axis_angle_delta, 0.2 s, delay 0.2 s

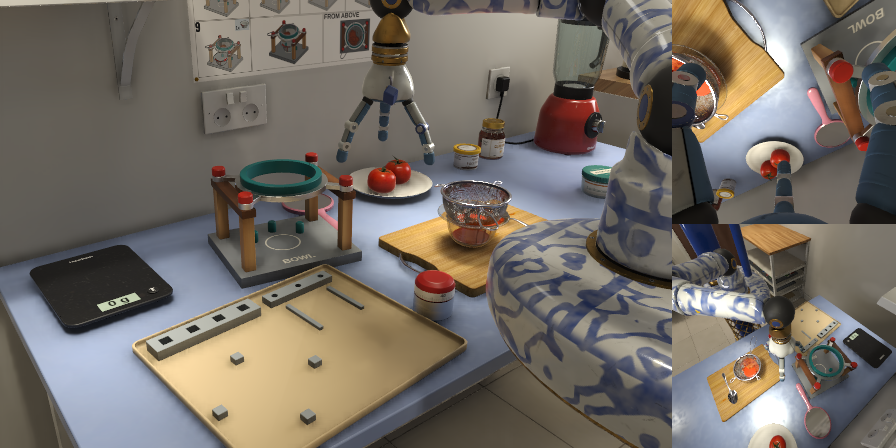R 554 -48 200, 1 0 -100, 96 30 1, 142, tips 0 -84 145, 73 42 145, -73 42 145. Base. Camera -169 693 526, 69 -60 -42, -65 -76 1

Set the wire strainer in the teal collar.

position: -6.6 -8.7 -1.9; rotation: 0.20 0.61 0.77 0.7; gripper: 14.2; thumb: 0.0 -0.1 0.0; index: -0.1 0.0 0.1; middle: 0.0 -0.1 0.0
base: 0.0 0.0 0.0
